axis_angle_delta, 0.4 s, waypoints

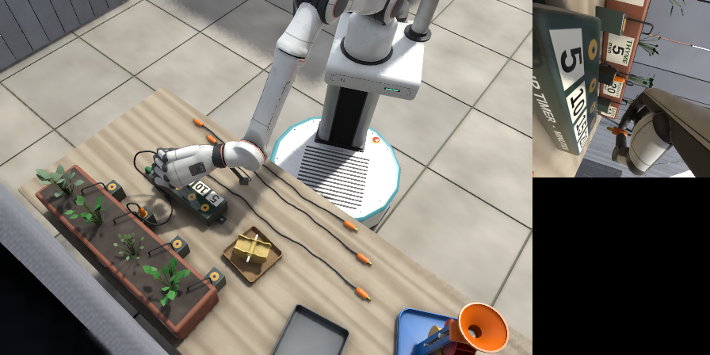R 611 -507 119, -36 -85 -37, 90 -42 9, 0, tips 23 50 154, 27 78 157, 9 64 89, -14 61 79, -31 60 72. Base. Camera 1199 -40 1086, -53 -13 -83, -26 96 1

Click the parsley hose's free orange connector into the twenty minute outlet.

position: 0.2 -1.0 -1.9; rotation: -0.82 -0.10 0.57 1.0; gripper: 0.0; thumb: 0.5 2.6 -1.3; index: 0.5 -2.5 -1.6; middle: 0.0 0.0 0.0; ring: -0.1 0.0 0.0; little: 0.1 -0.1 0.1
base: 0.0 0.0 0.0
